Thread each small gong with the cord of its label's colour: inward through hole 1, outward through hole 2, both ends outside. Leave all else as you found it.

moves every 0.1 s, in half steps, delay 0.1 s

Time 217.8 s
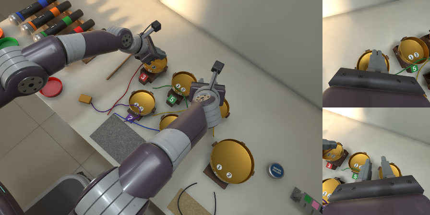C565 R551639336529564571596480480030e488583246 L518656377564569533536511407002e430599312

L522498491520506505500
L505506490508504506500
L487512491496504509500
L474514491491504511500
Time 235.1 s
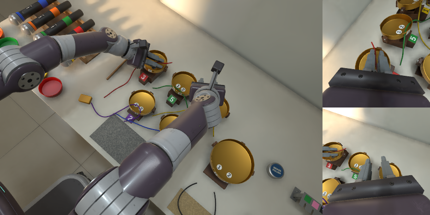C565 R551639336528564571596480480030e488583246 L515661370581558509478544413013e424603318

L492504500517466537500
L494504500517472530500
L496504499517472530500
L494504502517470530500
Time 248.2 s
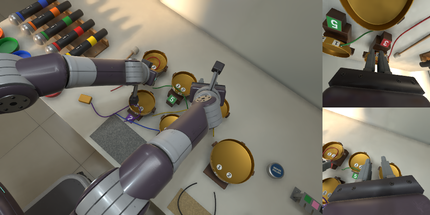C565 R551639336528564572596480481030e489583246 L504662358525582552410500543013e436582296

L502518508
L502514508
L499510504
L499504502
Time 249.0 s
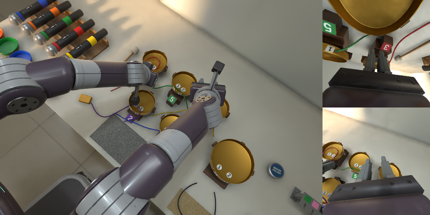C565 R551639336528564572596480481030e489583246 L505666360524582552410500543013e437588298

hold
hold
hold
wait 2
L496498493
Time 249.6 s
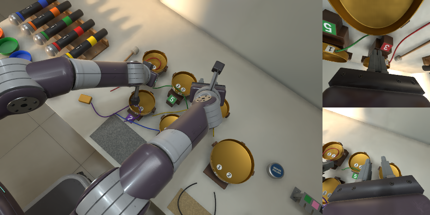C565 R552639336528564572596480481030e489583246 L505666360524582552410500543002e437588298

L496498487
L492496473492500502500
L487494462485500506500
L480492452476500511500
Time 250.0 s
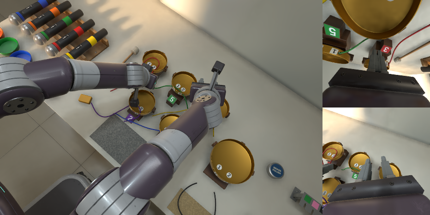C565 R552639336528564572596480481030e489583246 L504666356523584549410500543002e437586297

L478490446469500515500
L483490455472500512500
L489494468479502508500
L493496483
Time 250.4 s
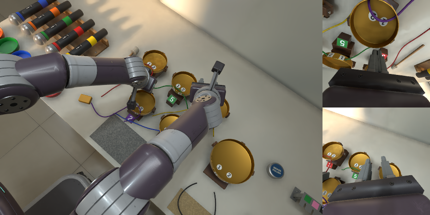C565 R551639336528564572596480481030e489583246 L500665346516593533410500543002e436582296

L496498495496500501500
L498498499
hold
R497498497500500500510 L498498499500500500511
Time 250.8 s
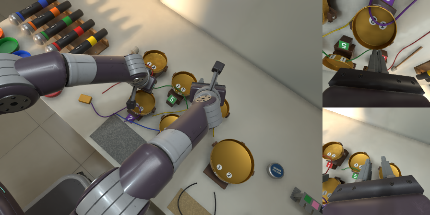C565 R552639336528564572596480481030e489583246 L500665345515594529410500543002e436582296

R494496487
R488494474 L498496499
R483490455 L497488497501500498500
R479486435 L494478495503502495500
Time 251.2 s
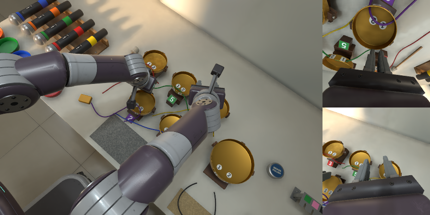C565 R550639333528564572596480481040e488579245 L500664345515594529410501543013e436582296

R475486422 L489460491503502495500
R471486417 L480442489501500498527
R472486419 L465432494499500502500
R475488428 L449428498497498505500
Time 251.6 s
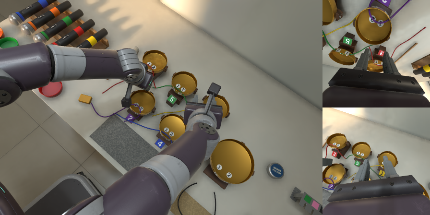C565 R545635317528563572596480480040e484565236 L497655343517594531410502544040e433574294

R480492447 L440426501
R486496467 L434424501
R492498481 L429424500
L432426501
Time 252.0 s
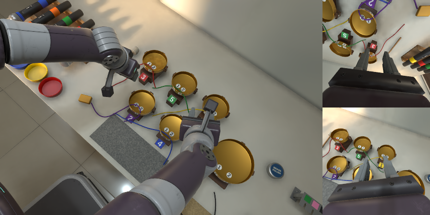C565 R542634307528564572596480481040e481557229 L484639344516594530410501543040e423559292

L448444501
L465464500500500500500
L483482499
L494492500
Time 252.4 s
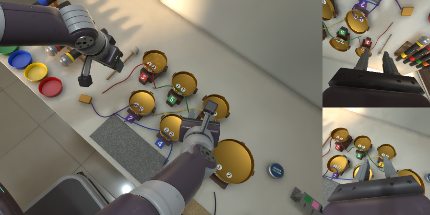C565 R542634306528564572596480481040e481557229 L474629344517594530410502544040e413549289

hold
hold
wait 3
R498498501
hold
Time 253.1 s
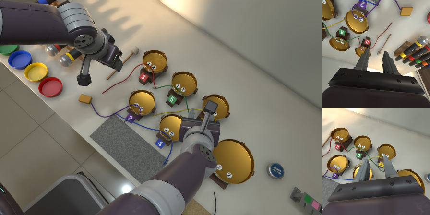C565 R542634306528564572596480481040e481557229 L474628344516594530410501543040e412549289

hold
hold
hold
hold
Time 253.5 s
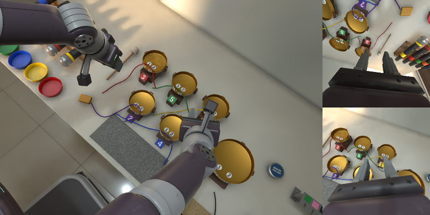C565 R542634307528564572596480481040e481557229 L474628344516594530410501543040e412549289

hold
hold
hold
hold
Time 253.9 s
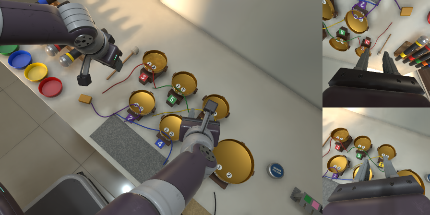C565 R542634307528564572596480481040e481557229 L474628344516594530410501543040e412549289

done
